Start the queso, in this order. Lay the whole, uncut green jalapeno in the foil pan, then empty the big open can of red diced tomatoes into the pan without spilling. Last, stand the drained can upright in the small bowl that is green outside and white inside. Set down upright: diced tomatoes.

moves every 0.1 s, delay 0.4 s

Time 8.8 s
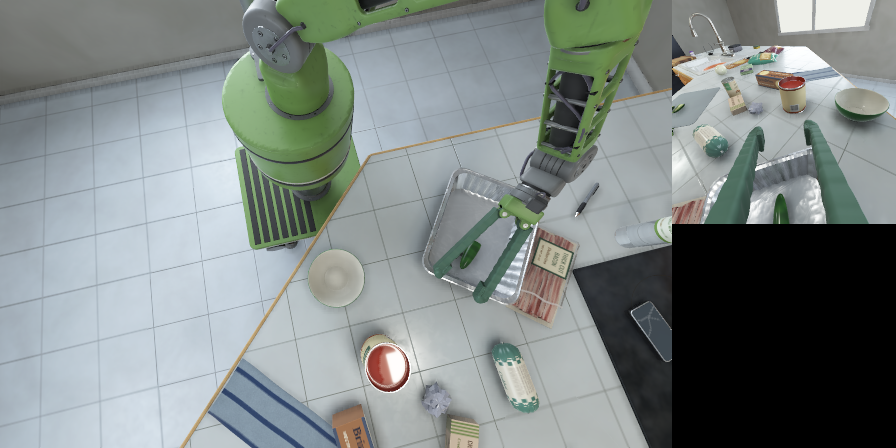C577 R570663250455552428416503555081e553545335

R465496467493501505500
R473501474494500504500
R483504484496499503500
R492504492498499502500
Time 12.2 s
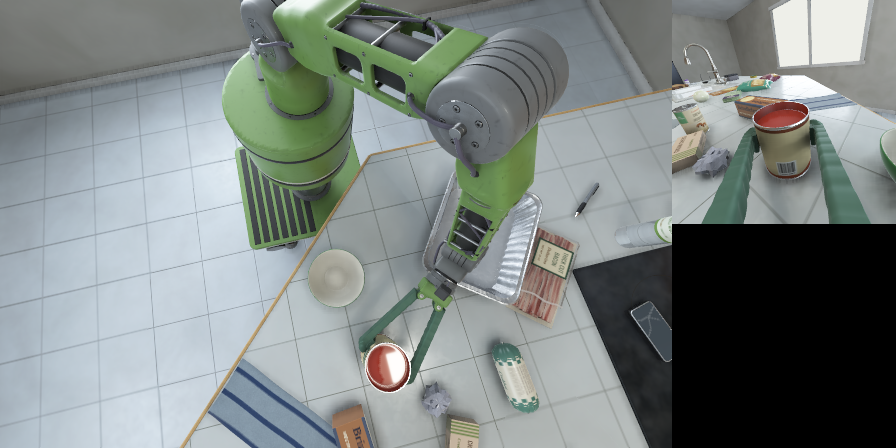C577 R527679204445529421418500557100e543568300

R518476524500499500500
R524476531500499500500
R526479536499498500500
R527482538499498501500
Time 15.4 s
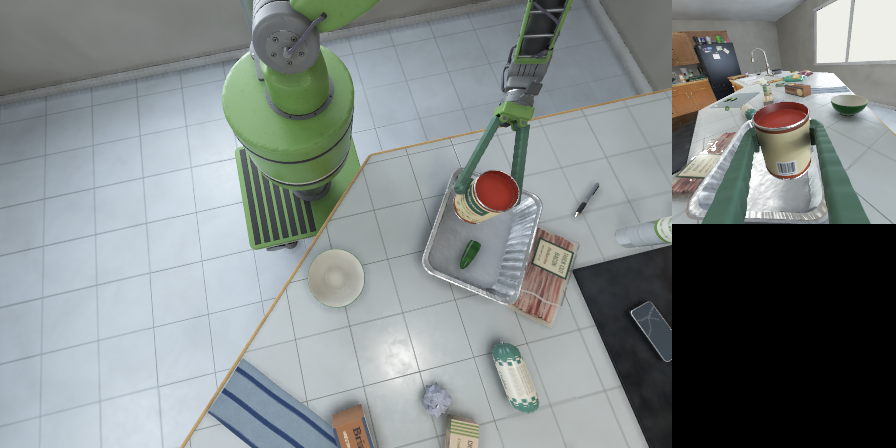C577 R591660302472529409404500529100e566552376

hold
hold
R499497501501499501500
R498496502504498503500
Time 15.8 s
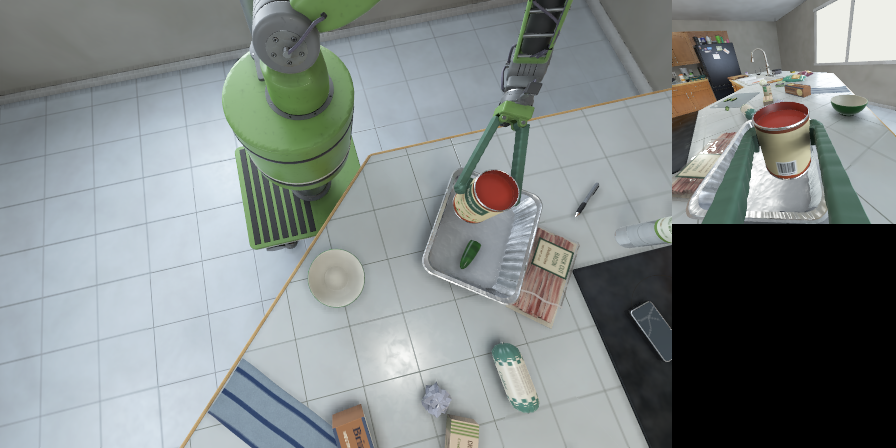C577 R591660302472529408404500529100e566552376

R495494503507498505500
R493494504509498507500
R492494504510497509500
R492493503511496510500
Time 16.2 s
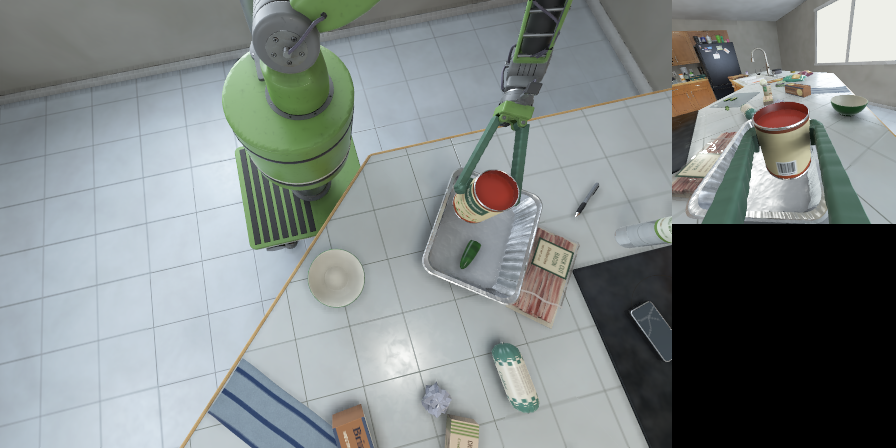C577 R591659302473530409404499528100e565551376

R492495503511496509500
R492496503510496509500
R493497502509497509500
R494497502508497509500
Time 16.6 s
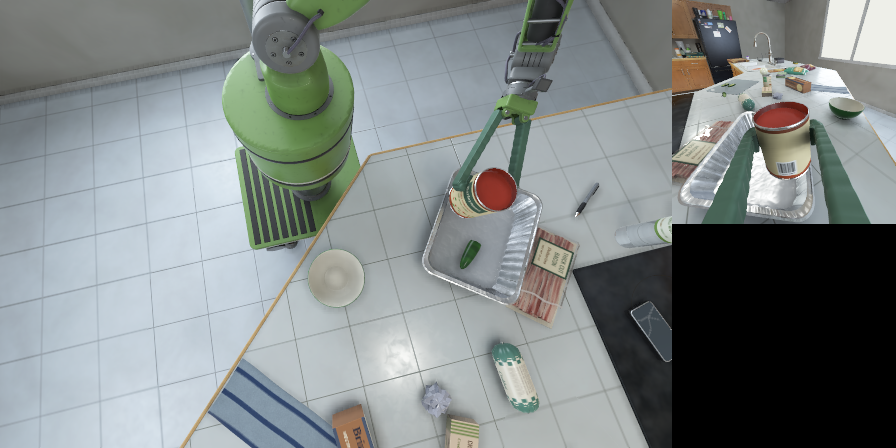C577 R588658304473539412404485523100e560543375

R495498501508497509500
R495498501508496509500
R495498500508496509500
R496499499508497510500
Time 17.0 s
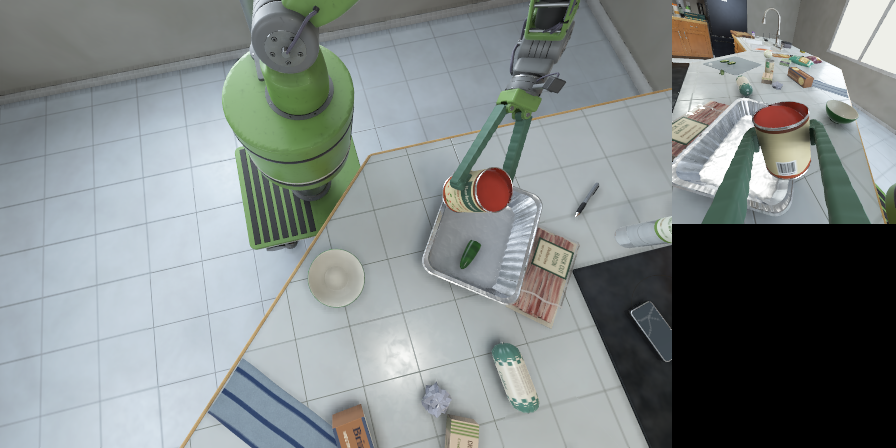C577 R585656305472549418406469513100e554535372

R497499499508497510500
R497500499507496510500
R497500498507496509500
R498500498507496509500
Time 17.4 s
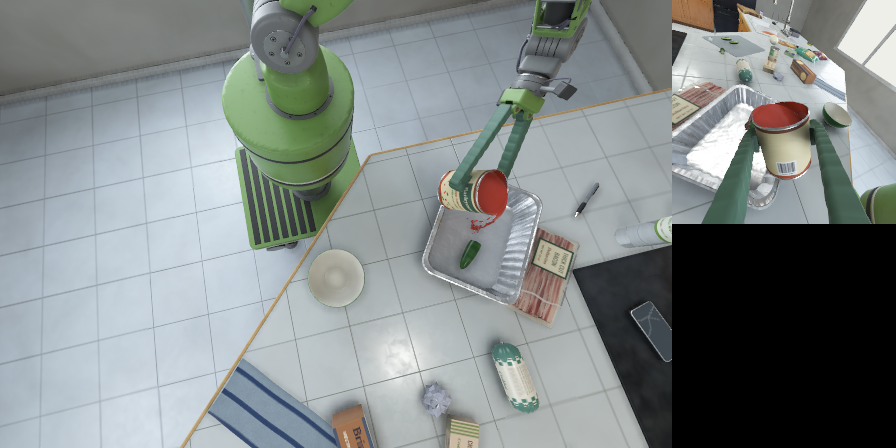C577 R583656305469556423411454503100e552532370

R499501497507496510500
R498501497507496511500
R499501497507496511500
R499501497506496510500
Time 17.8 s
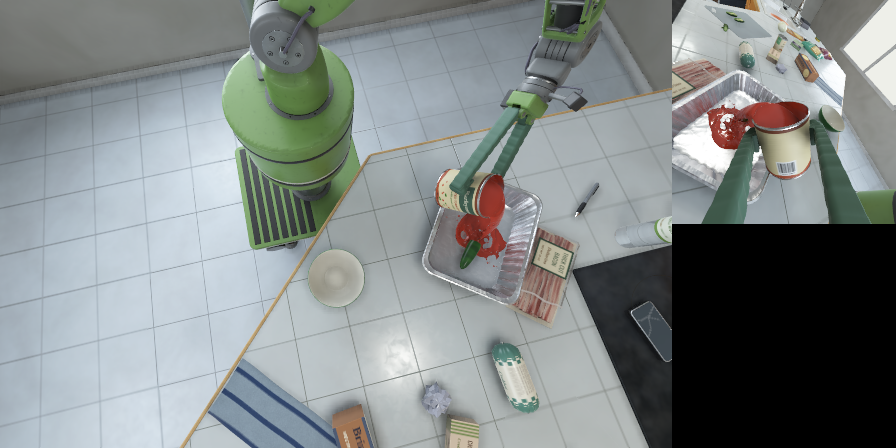C577 R581657304464559428419442492100e551532367

R499502497506496510500
R500502496506496511500
R501502496506496511500
R501502496505496511500
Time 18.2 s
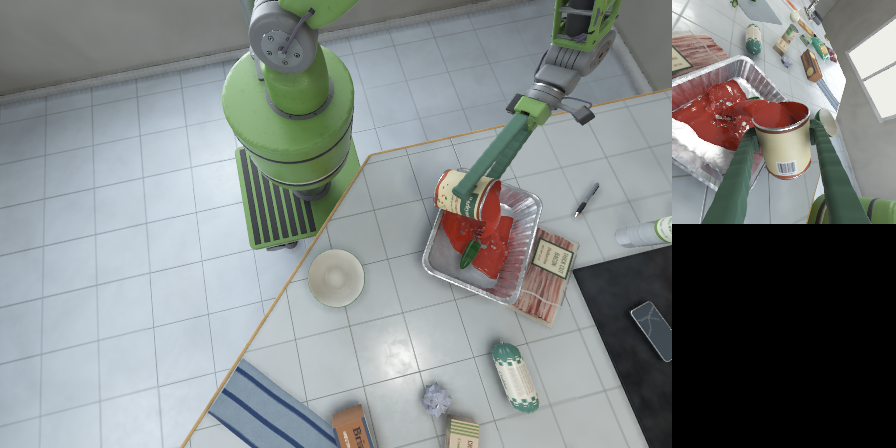C577 R581658303458561433431431480100e553534364

R501501496505496511500
R501501495505496511500
R502502495505496511500
R503502495505496511500
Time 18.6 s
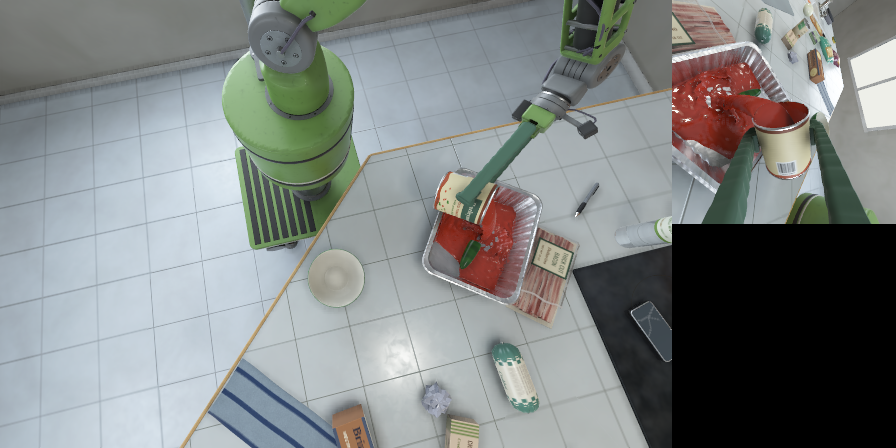C577 R581659301452560436445423469100e556538362

R504501495505495511500
R505501495504495511500
R506501494504495512500
R507501494505495513500
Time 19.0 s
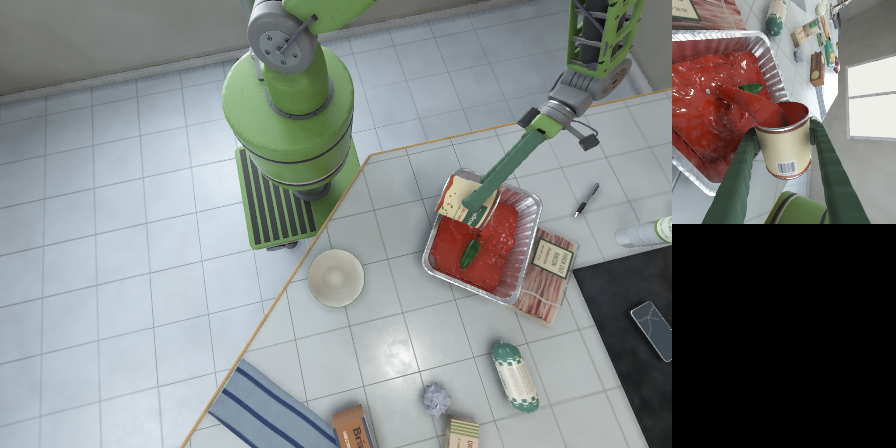C577 R581660299445556438461417460100e560544360

R508500493505494514500
R508499493504494515500
R510499493504494516500
R511499493504493516500
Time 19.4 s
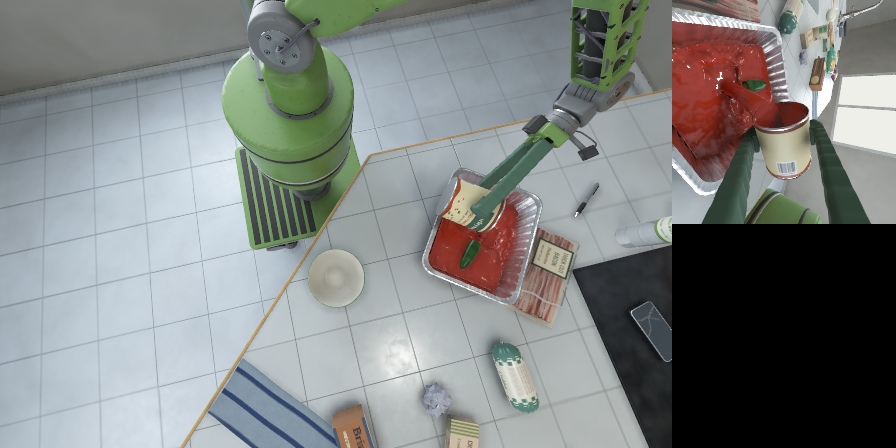C577 R583661296440550438479415451100e565552358

R510498495503494515500
R508497496502494513500
R506498497501495510500
R504499498501497506500
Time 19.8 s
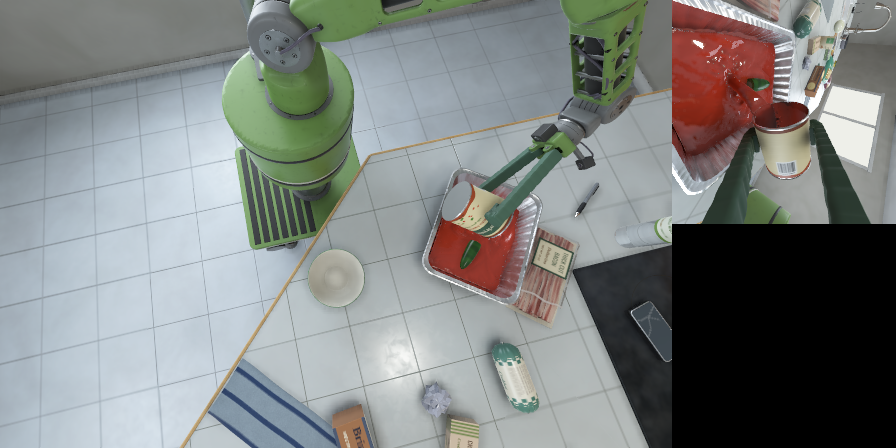C577 R587661293434541437503417444100e571563357

R503499499501499503500
hold
hold
hold
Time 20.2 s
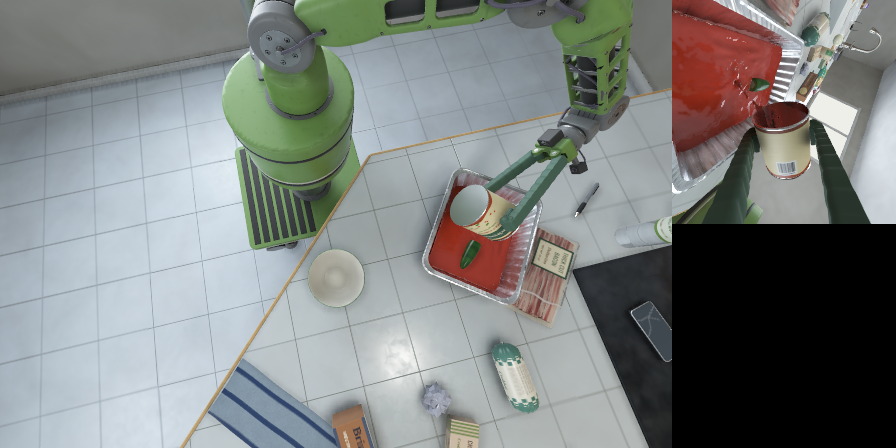C577 R591660291432531433522422441100e574573357

hold
hold
hold
hold
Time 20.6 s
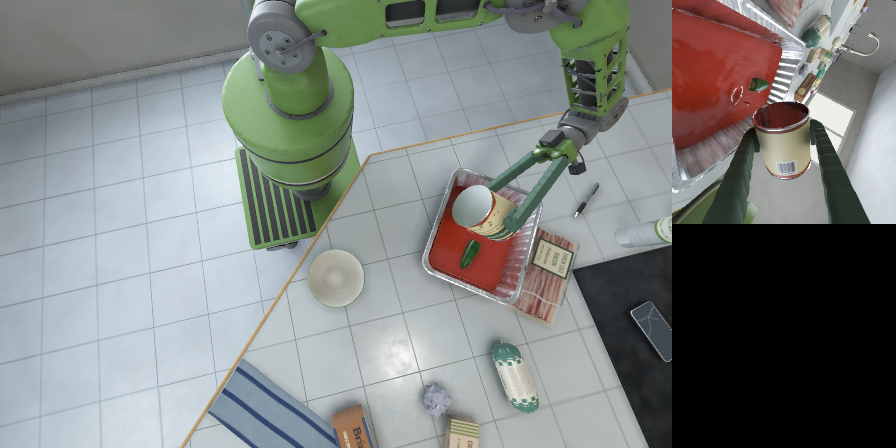C577 R592660291432529433526424441100e575574357

hold
hold
hold
hold
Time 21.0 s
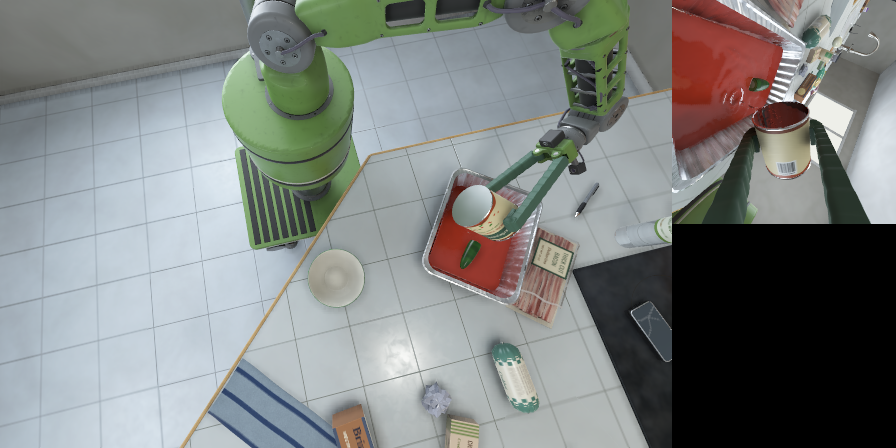C577 R592660291432529432526424441100e575574357

hold
hold
hold
hold
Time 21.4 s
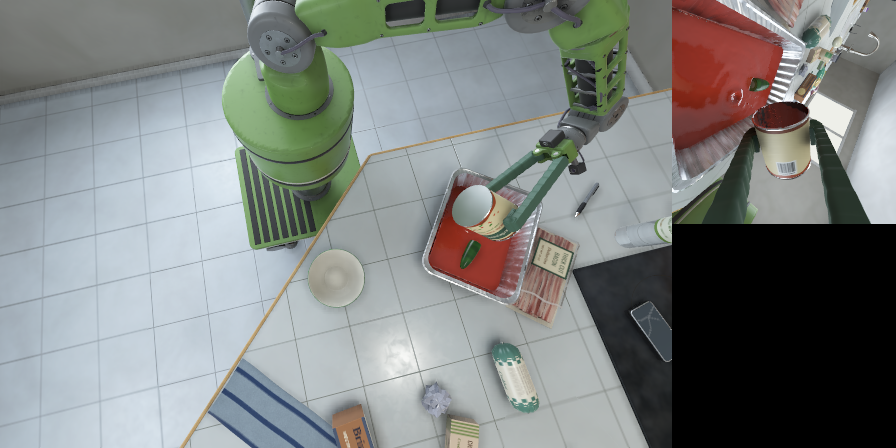C577 R592660291432529432526424441100e575574357

hold
hold
hold
hold
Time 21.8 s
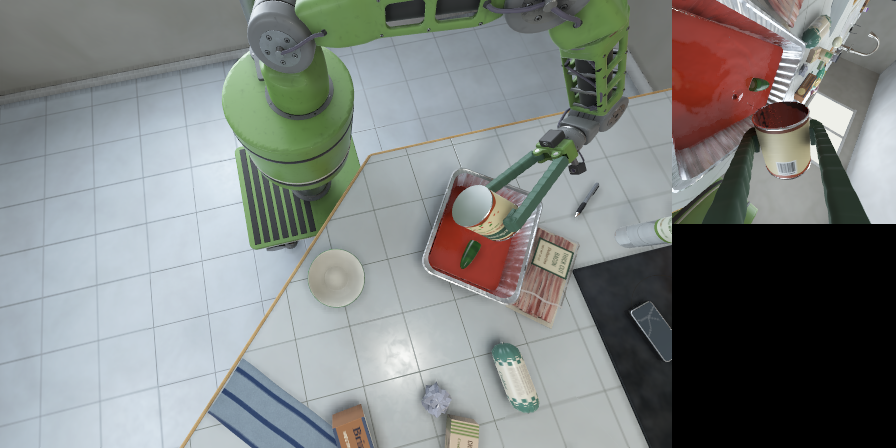C577 R592660291432529432526424441100e575574357

hold
hold
hold
hold
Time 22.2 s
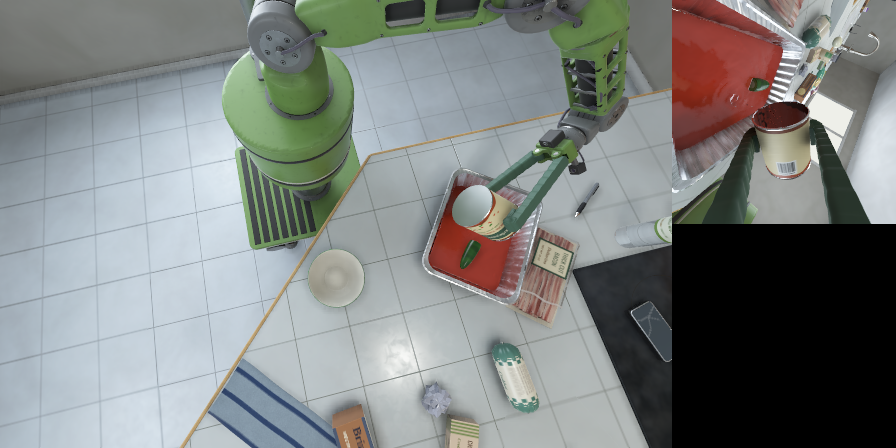C577 R592660291432529432526424441100e575574357

hold
hold
hold
hold
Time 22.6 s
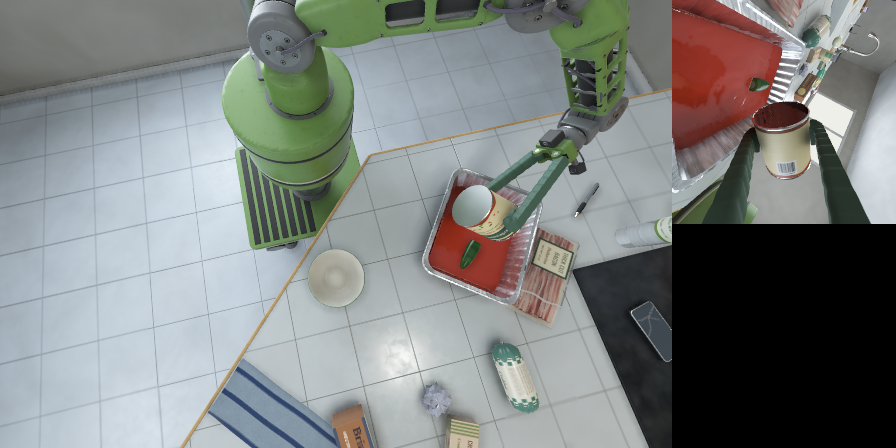C577 R592660291432529432526424441100e575574357

hold
hold
hold
hold
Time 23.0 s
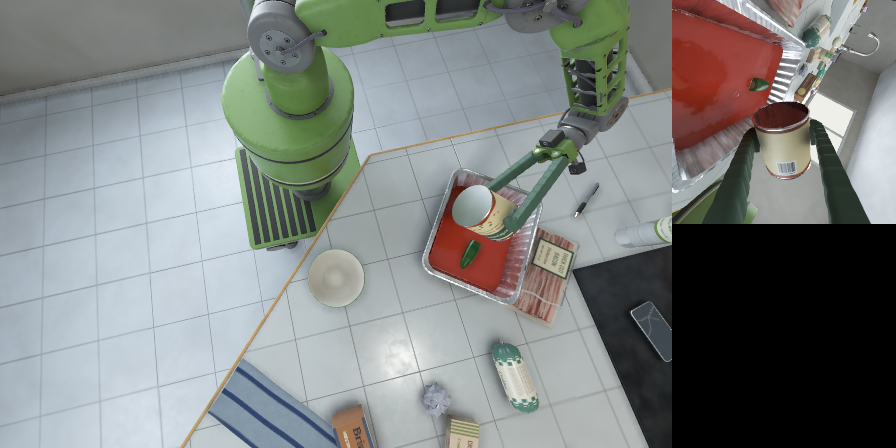C577 R592660291432529432526424441100e575574357

hold
hold
R494499497496501497500
R486498494491504494500
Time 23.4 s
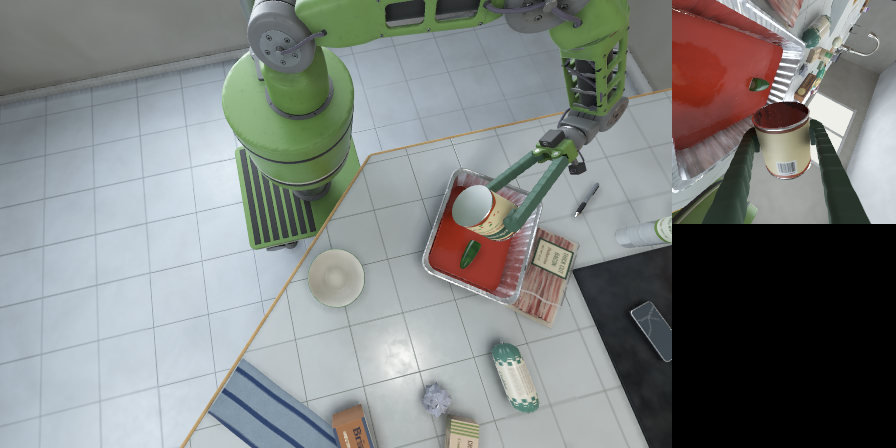C577 R592660291432529432526424441100e575574357

R477496491486507490500
R470495488482509487500
R464494486479511484500
R461494485477512483500
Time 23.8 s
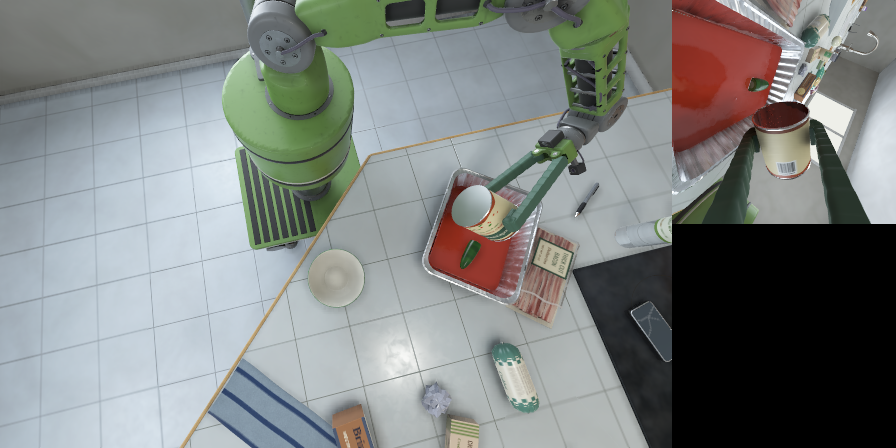C577 R591660290432528432524422443099e574573357

R461494485476512483500
R461494486476511483500
R460494485476511483500
R459495484477511483500
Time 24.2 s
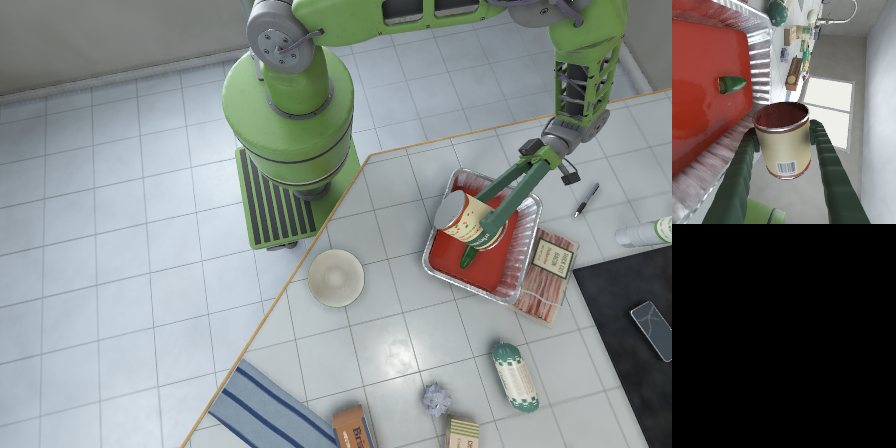C577 R578658285429524434501406465099e572568353

R458495484477512483500
R456494484476512483500
R454495482476512483500
R454495481476512483500
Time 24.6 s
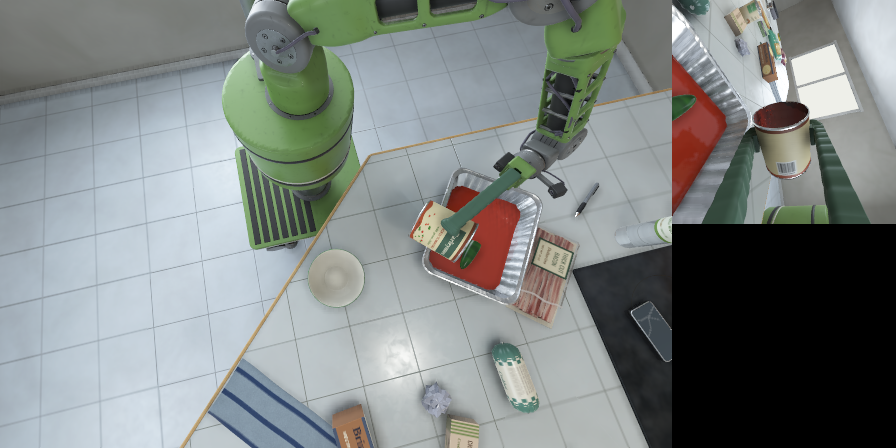C577 R560655279424520438472404503099e567561346

R453496482476512484500
R453497482476512484500
R453499482476512484500
R453501482476511483500
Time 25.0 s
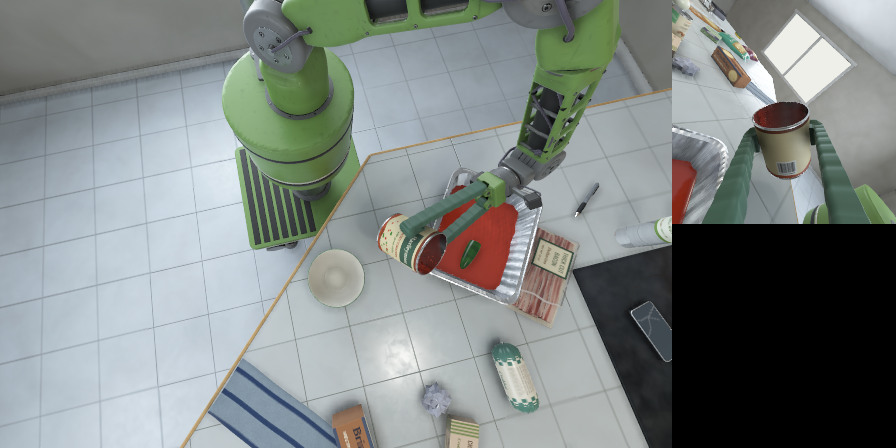C577 R543653272419520444454420538099e560555336

R455506483477511484500
R460510485480510485500
R471511489486507489500
R482509494491505493500
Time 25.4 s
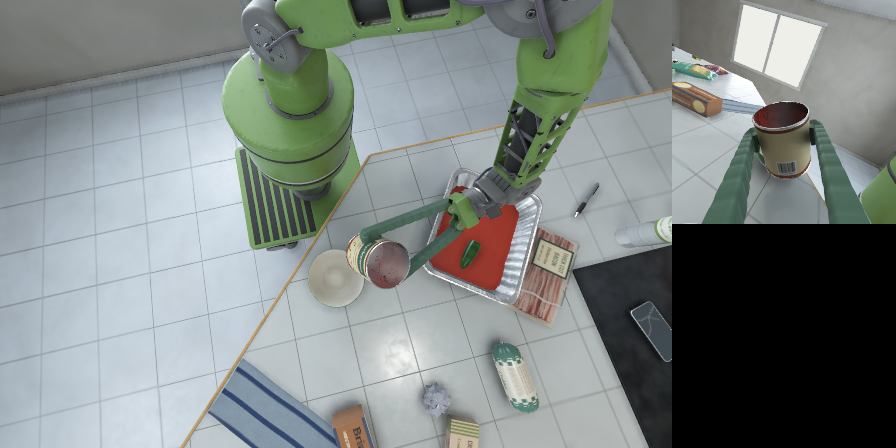C577 R519652263415522453448459575099e551549325

R492505497495502497500
R498502498
R500500500500500499500
hold
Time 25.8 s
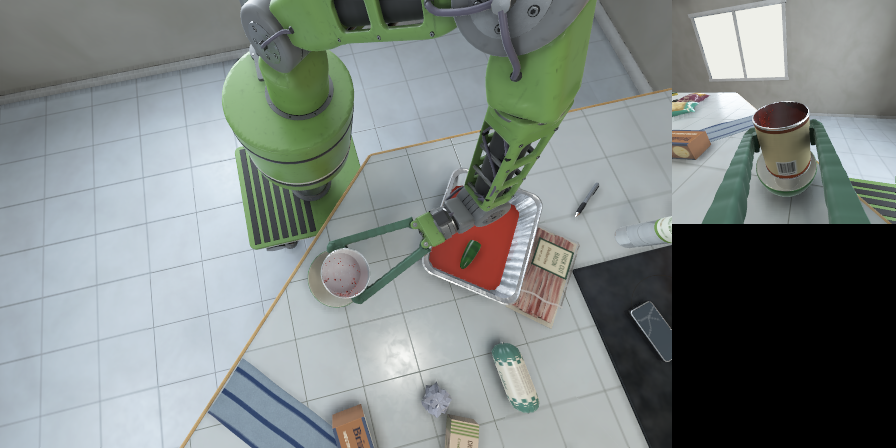C577 R501656256413527458455494589100e542545316

R500500500
hold
hold
R499505499
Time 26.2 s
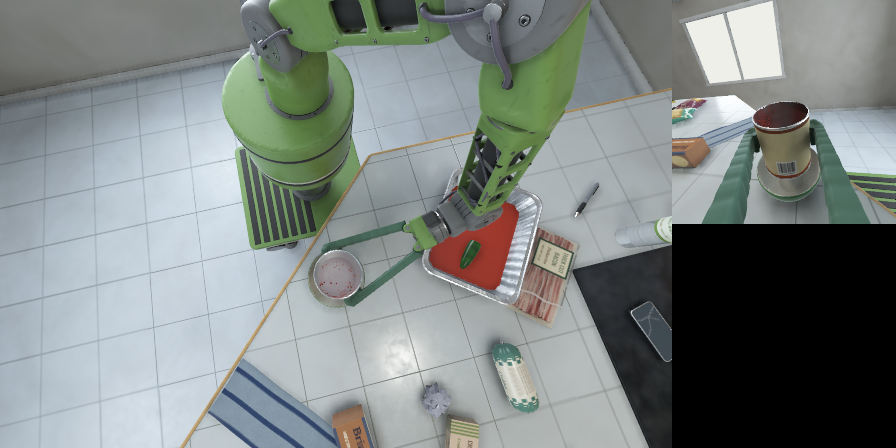C577 R499657255413528459457500590100e541546315

R498512498
R498521498
R499527499500500499500
R500526500
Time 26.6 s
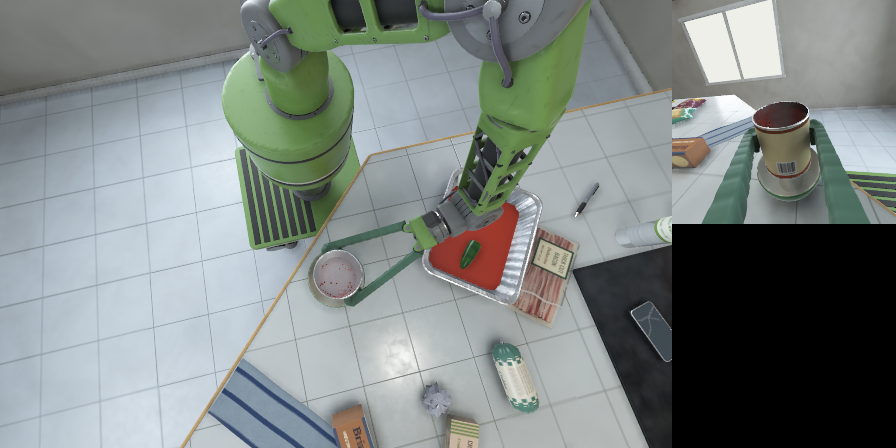C577 R499657255413529459457500590100e541545315

R500521500500499499534
R500514500
R500508500
R501504500501500500500
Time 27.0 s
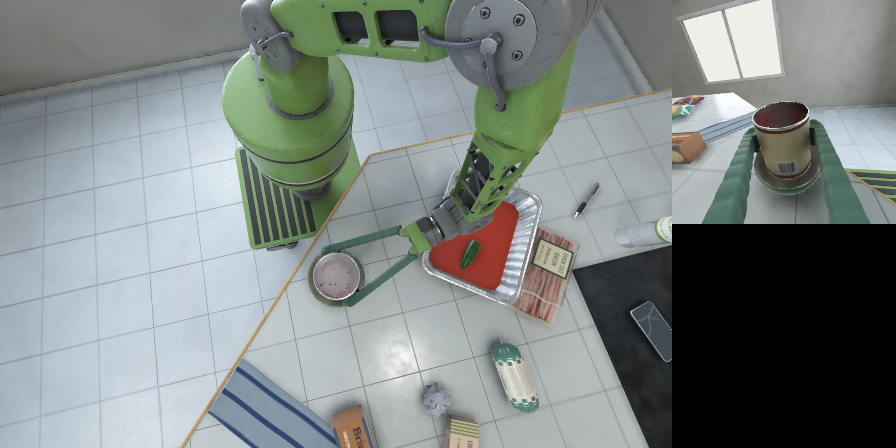C577 R498666255413529459458500591100e543552312

hold
hold
hold
hold
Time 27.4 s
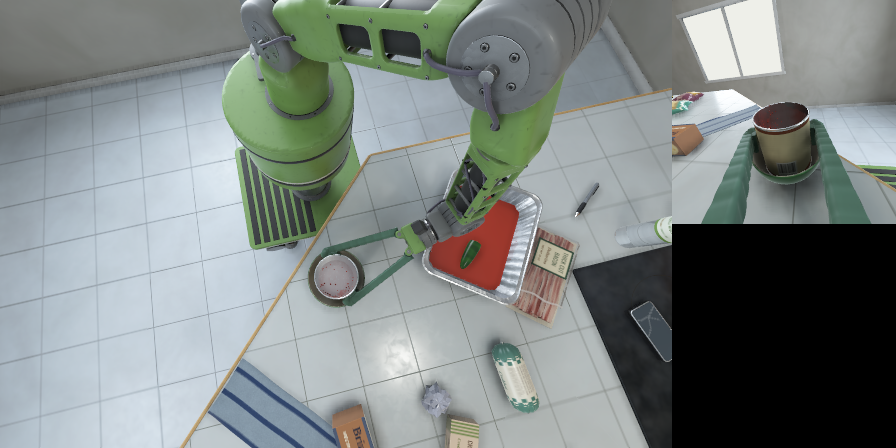C577 R498672255414529459457501590106e546558310

hold
hold
hold
hold
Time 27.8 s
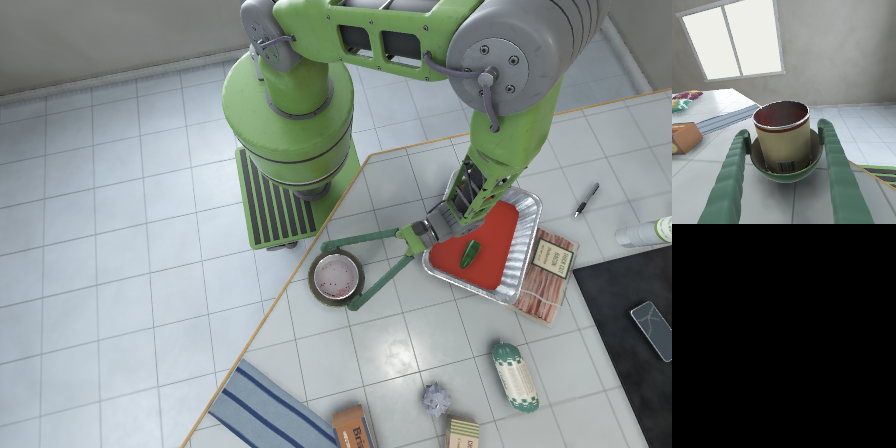C577 R498673255414529459457500590134e546558310

hold
hold
R502496501500500500506
R506490503
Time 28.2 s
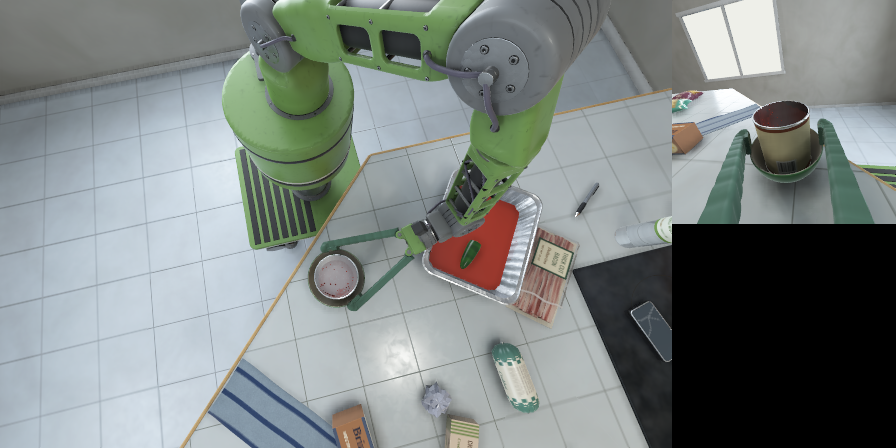C577 R498673255414529459457500590134e546558310

R515482508
R524474512
R532470515
R535470517
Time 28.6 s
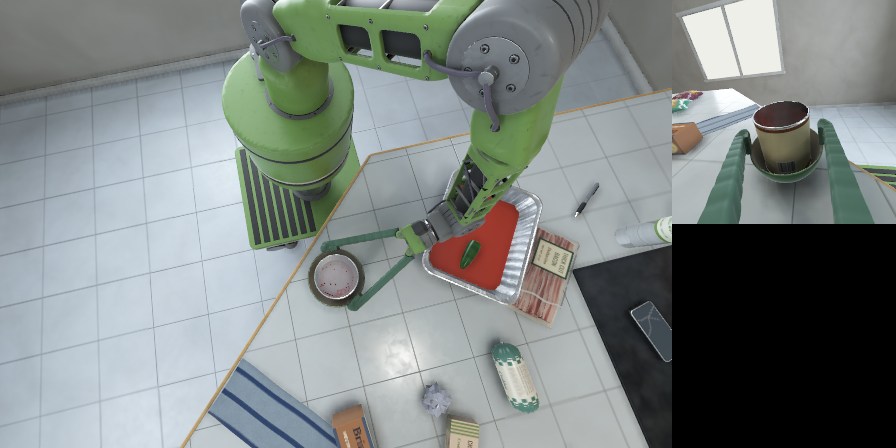C577 R499672255414529459457500590134e546557310

R535472516
R532475515
R524481511
R515487507
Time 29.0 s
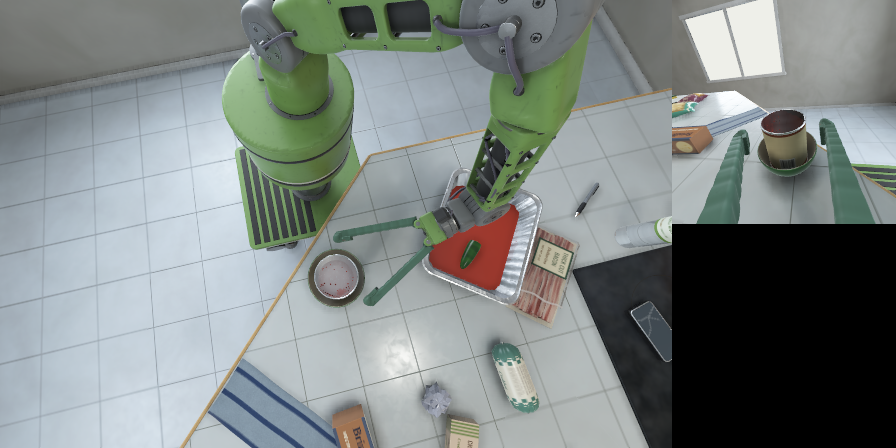C577 R509662260414530459457500590140e547550318

R507494503
hold
hold
hold
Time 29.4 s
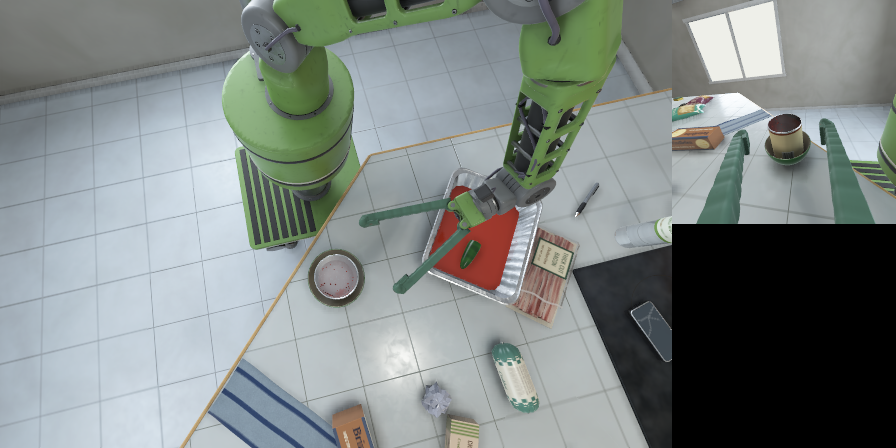C577 R522651266414530459457500590140e549545327

hold
hold
hold
hold
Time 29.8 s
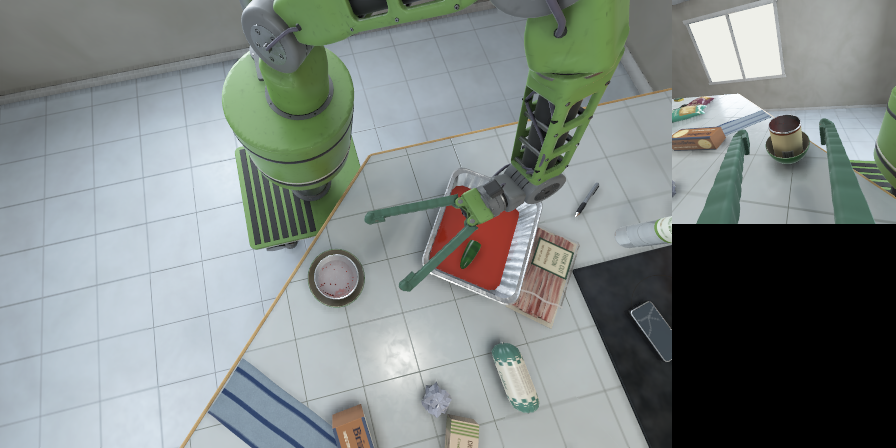C577 R524649267414529459457500590140e550545328

hold
hold
hold
hold
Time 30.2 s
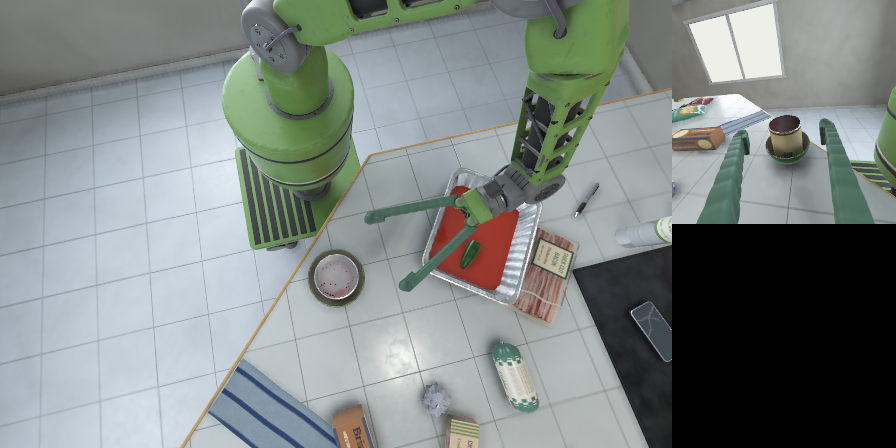C577 R524649267414529459457500590140e550545328

hold
hold
hold
hold
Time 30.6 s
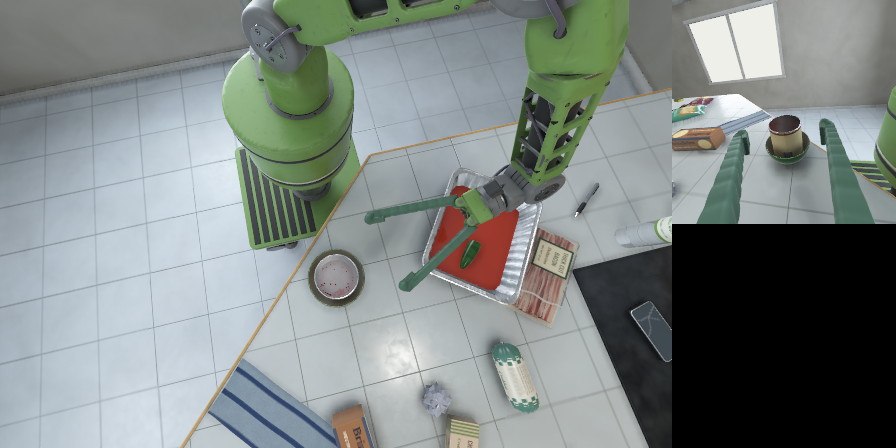C577 R524649267414529459457500590140e550545328

hold
hold
hold
hold
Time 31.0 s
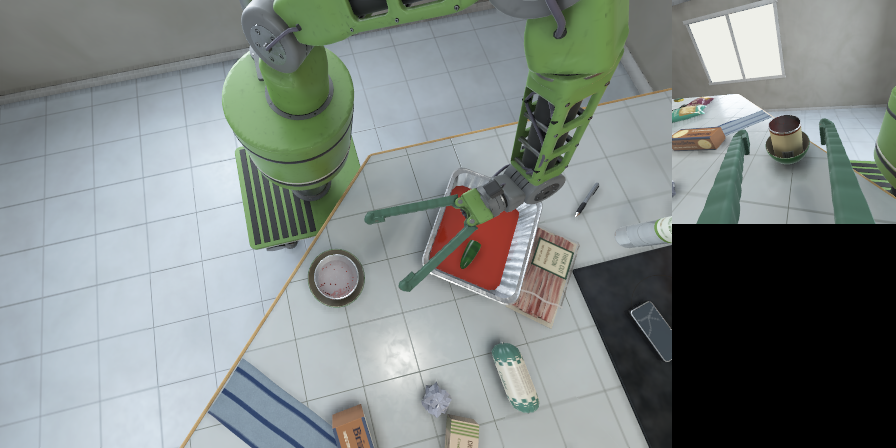C577 R524649267414529459457500590140e550545328

hold
hold
hold
hold
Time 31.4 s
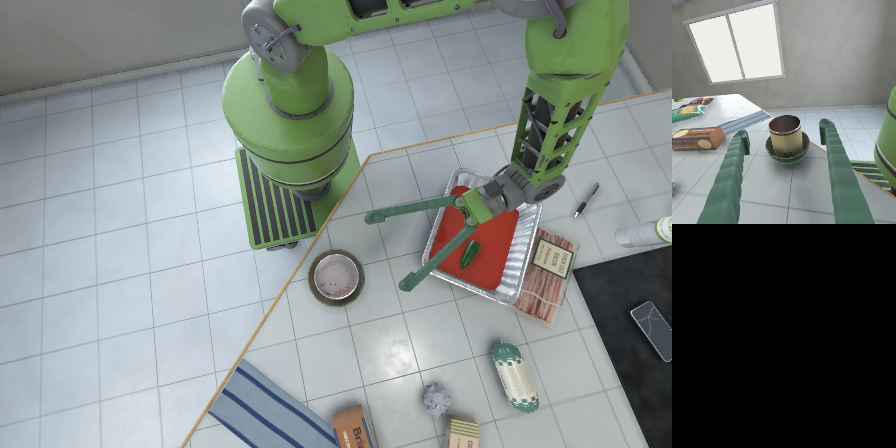C577 R524649267414529459457500590140e550545328

done
